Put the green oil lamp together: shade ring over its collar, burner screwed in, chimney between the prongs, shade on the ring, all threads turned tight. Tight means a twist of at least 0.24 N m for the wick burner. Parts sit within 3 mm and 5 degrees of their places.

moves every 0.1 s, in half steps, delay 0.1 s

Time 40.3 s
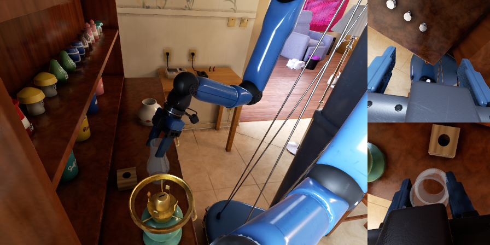C535 R483612371461588472441500581050e570584429 L519623272500600500441500581094e583582318

R501458498
R499434488502496501500
R500418478504490502500
R500408469503486504500
R501406462504486505500
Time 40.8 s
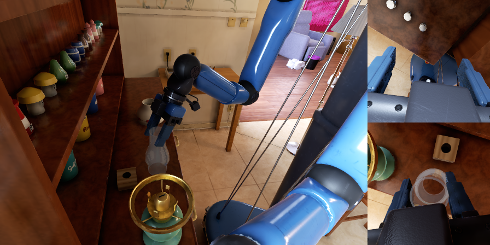C535 R483596367462588471437498578050e565583425 L519623272500600500441500581094e583582318

R503408454505484503500
R504412448505482503500
R505418442504484502500
R507424434501484503500
R512438423500486500500
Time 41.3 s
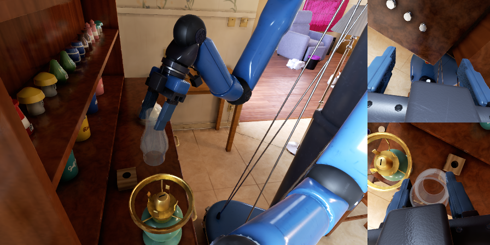C535 R484572353463588469427493568050e552575412 L519623272500600500441500581094e583582318

R517452414498488499500
R522468408496492495500
R525484407494494495500
R523502415494496495500
R519516431494496495500
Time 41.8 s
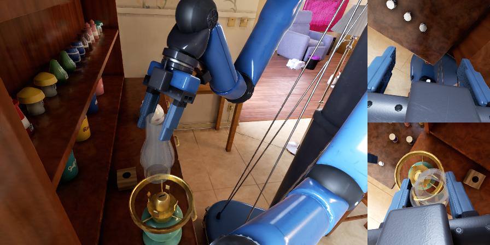C535 R489563329469588464421497561050e547565396 L519623272500600500441500581094e583582318

R513526457
R506528483
R502520496
hold
R501500503
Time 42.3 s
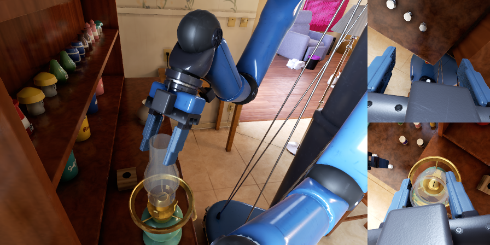C535 R492569321471588462420500560050e549565394 L519623272500600500441500581094e583582318

hold
R500502500
R500510500
R501518503
R501524503
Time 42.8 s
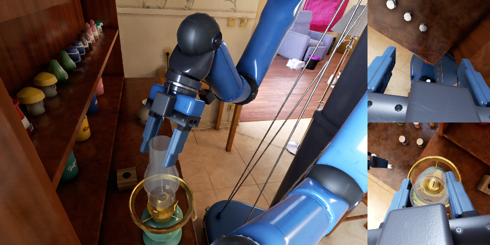C535 R492571321471588462420500560050e549565394 L519623272500600500441500581094e583582318

R502524501
R502524501
R502524501
R500518500
R500512500
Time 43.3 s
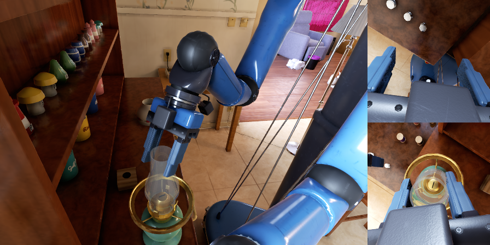C535 R492578321471588462420500560050e551568397 L519623272500600500441500581094e583582318

R500506500
hold
hold
R500502500500500500529
R500500500
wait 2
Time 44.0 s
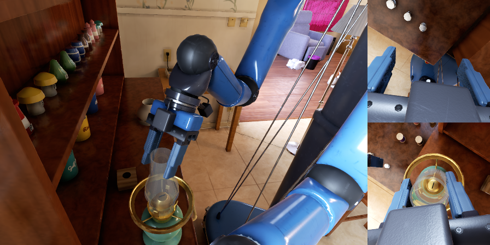C535 R492578321471588461420500560055e551568397 L519623272500600500441500581094e583582318

hold
hold
hold
hold
R507480508
R513462518
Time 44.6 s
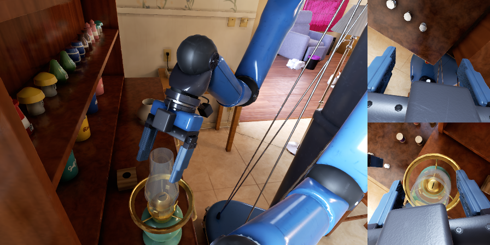C535 R492578321471588462420500560079e551568397 L519623272500600500441500581094e583582318

R518454531500502500500
R519460546501506498515
R517480572503514499500
R513502594502520501500
R503520605502526501500
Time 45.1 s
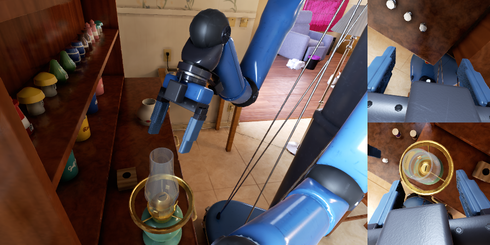C535 R496569335468588464425500566079e553570400 L519623272500600500441500581094e583582318

R492532608504530500500
R484536606504530500500
R480538606503530499500
R480536606503532499500
R482534605504532500500
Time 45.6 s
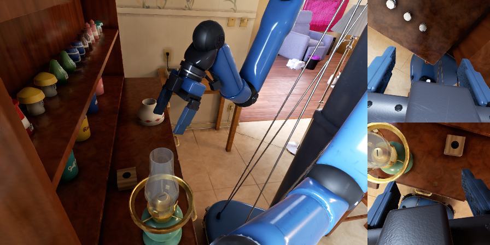C535 R493578364460589476445498584094e560579416 L519623272500600500441500581094e583582318

R482534605504530502500
R481534607503530504500
R481534607503532504500
R482534605503532504500
R481532605502530505500
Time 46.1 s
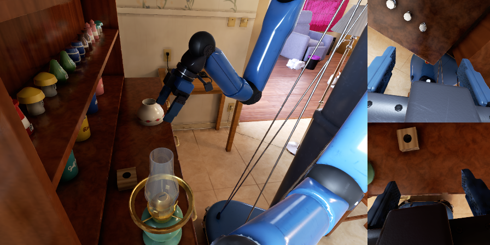C535 R488588393454588491472495596094e569584430 L519623272500600500441500581094e583582318

R481532605504530506500
R481532605503530508500
R481532605500530509500
R480534606500530509500
R479534604500530509500
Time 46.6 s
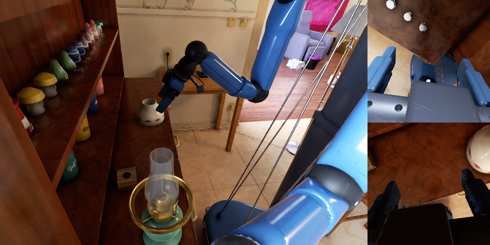C535 R483597422447585505500494600094e580586438 L519623272500600500441500581094e583582318

R479534604502530510500
R476534604501528512500
R476534604500528513500
R477536603500528513500
R475538597498526513500
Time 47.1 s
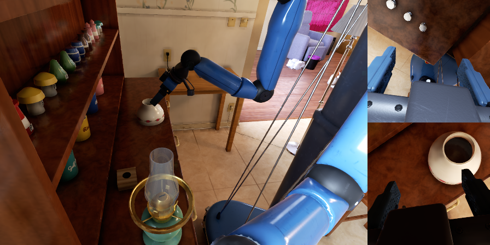C535 R477606451443579520528496596094e586586440 L519623272500600500441500581094e583582318

R472538587498522513500
R472536560500514509500
R475530532
R485516512501502503500
hold
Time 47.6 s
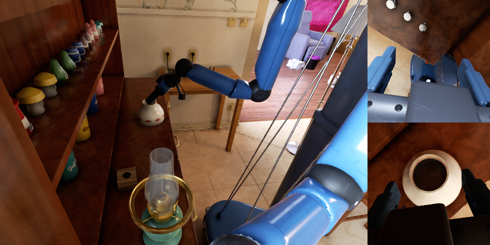C535 R470616468440575527541500591094e583586440 L519623272500600500441500581094e583582318

hold
hold
R492510503
R481520506
R475526510
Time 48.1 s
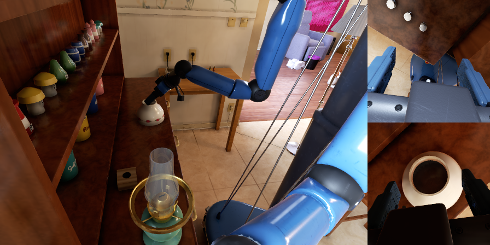C535 R468617468440575527541500591094e582586440 L520623272500600500441500581094e583582318

R474530511
R480524508
R488516505
hold
hold
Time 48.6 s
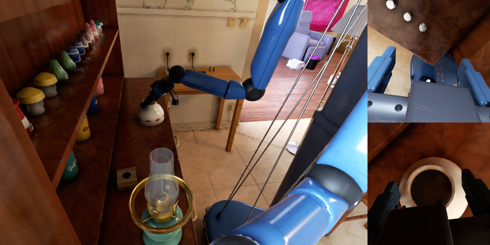C535 R463624471440575527541500591094e577586441 L519623272500600500441500581094e583582318

R500500500
R500500500500500500470
hold
hold
hold
hold
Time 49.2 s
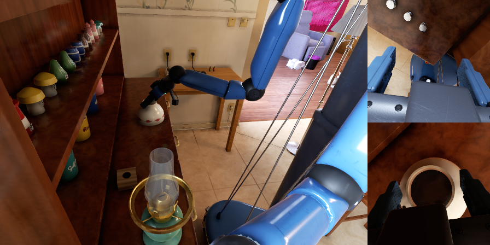C535 R463624471440575527541500591081e577586441 L519623272500600500441500581094e583582318

hold
hold
hold
hold
R500500500500500500490
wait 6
R501480498
R502458492499498497500
R502440470499494497500
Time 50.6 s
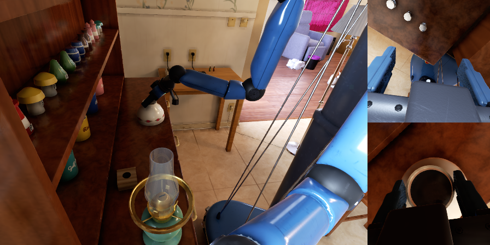C535 R463622471440575527541500591071e577586441 L519623272500600500441500581094e583582318

R508432444499488497500
R511432425497484496500
R513438412496480495500
R513442408496480495500
R513442408497480496500
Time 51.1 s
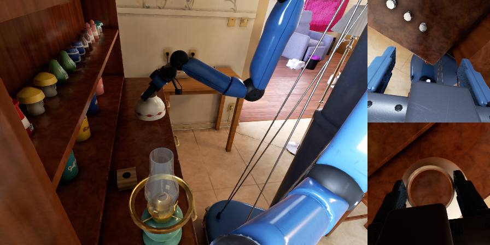C535 R465605455440578518530501595071e576586440 L519623272500600500441500581094e583582318

R513442408497478496500
R513442408496478498500
R513440408496478498500
R514442406496478498500
R512442405496478500500
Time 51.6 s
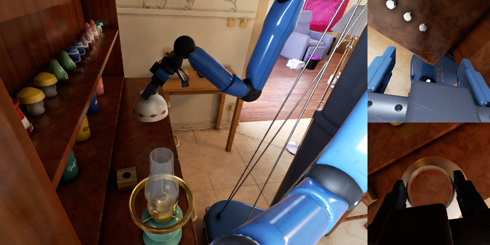C535 R469590430440580504511503599071e572585437 L519623272500600500441500581094e583582318

R512442405496478500500
R512442405496478500500
R512442405495478502500
R514444406495478502500
R515442404495478502500
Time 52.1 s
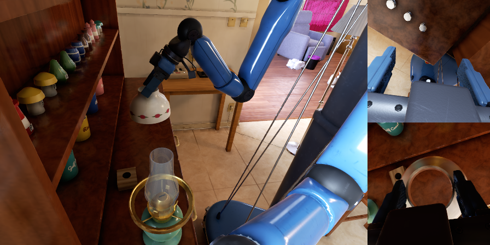C535 R473575404441580489490506599071e562583431 L519623272500600500441500581094e583582318

R514442406496478503500
R514442406495478504500
R514442406495480504500
R514442406495480504500
R517444405495478504500
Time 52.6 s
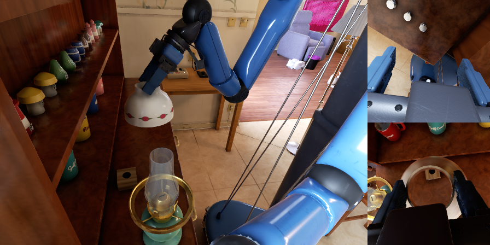C535 R477559378443578475471509595071e552577418 L519623272500600500441500581094e583582318

R518448406497478505500
R521452405499478506500
R525458403500478504500
R528466400503476504500
R532474402504474505500
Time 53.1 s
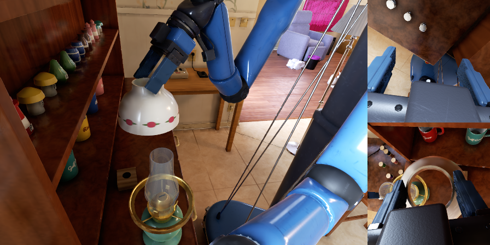C535 R482546351446575462451509587071e546569403 L519623272500600500441500581094e583582318

R535486401504474506500
R533498405505474507500
R527516424506480505500
R521528450504486502500
R512536477502492501500
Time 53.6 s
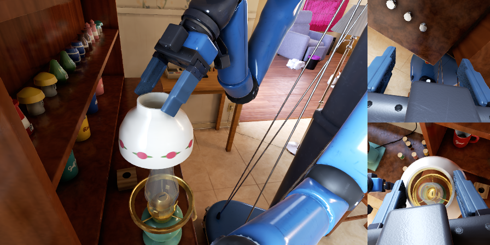C535 R490544325452575455432501574071e549563391 L519623272500600500441500581094e583582318

R503536495
R499522502
hold
hold
hold
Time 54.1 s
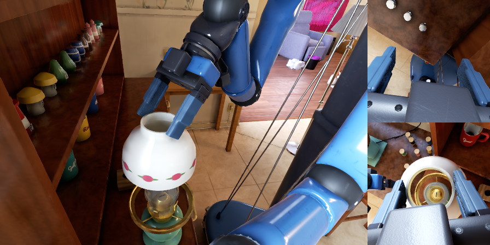C535 R492552322453575454430500571071e552566393 L519623272500600500441500581094e583582318

hold
hold
R501496503
hold
hold
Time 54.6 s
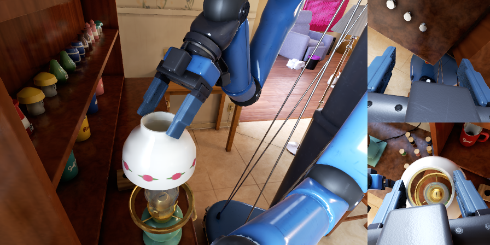C535 R492551322453575454430500571071e552566393 L519623272500600500441500581094e583582318

hold
R502520501501500498500
R502544501504500497500
R502564501505500496500
R504576502
R504580502
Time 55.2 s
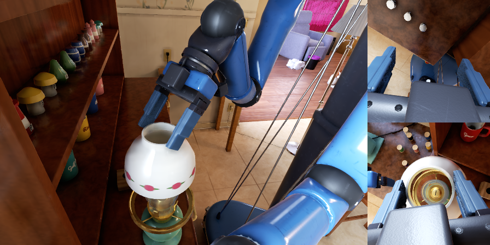C535 R492560322455577455430500571071e554568396 L519623272500600500441500581094e583582318

R502580501
R502574501
R502564501
R502544501
R502528501
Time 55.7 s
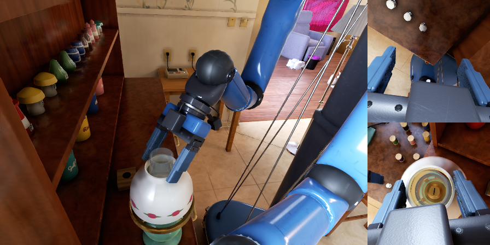C535 R492581322455577455430501571071e560575404 L519623272500600500441500581094e583582318

R502516501
R502512501
R502506501
hold
R500502500501500498500
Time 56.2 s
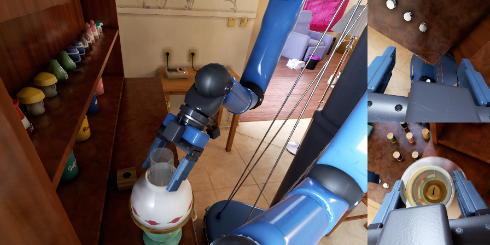C535 R492586322455577455430500571071e561576406 L519623272500600500441500581094e583582318

hold
R500504500501500498523
R500502500
R500500500
hold
hold
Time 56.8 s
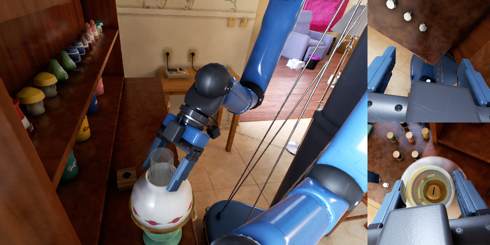C535 R492586322455578456430500571073e561576406 L519623272500600500441500581094e583582318

hold
hold
hold
hold
R509484509
R520468519
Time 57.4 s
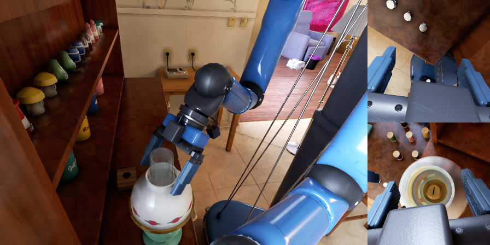C535 R492586322455578456430500571094e561576406 L519623272500600500441500581094e583582318

R528454528
R534446535500498500500
R544440542499494502500
R552438549496490503500
R554442552495486504500
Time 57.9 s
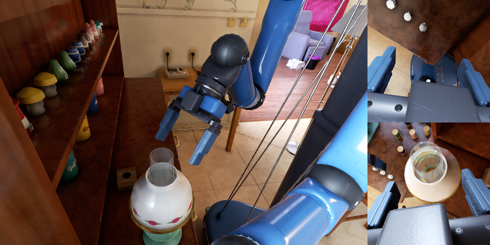C535 R502572331456577453428500569094e563578408 L519623272500600500441500581094e583582318

R552450553495484506500
R540464541495486504500
R527478527498490504500
R513488514
R504498505500498500500
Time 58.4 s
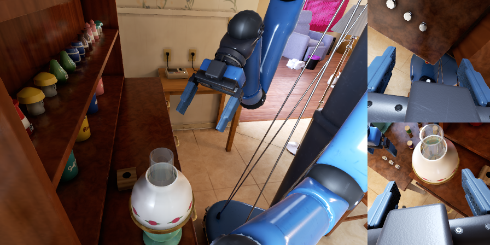C535 R513561342459573446420500560094e567581415 L519623272500600500441500581094e583582318

R501500498
hold
hold
hold
hold
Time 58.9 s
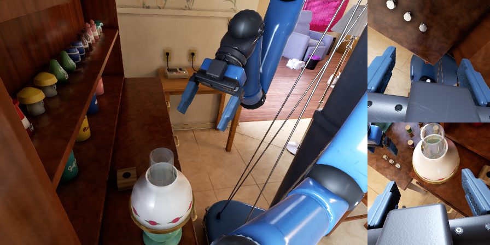C535 R513561342459573445420500560094e567581415 L519623272500600500441500581094e583582318

hold
hold
hold
hold
hold
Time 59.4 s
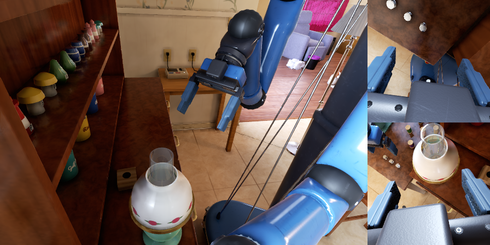C535 R513561342459573445420500560094e567581415 L519623272500600500441500581094e583582318

done
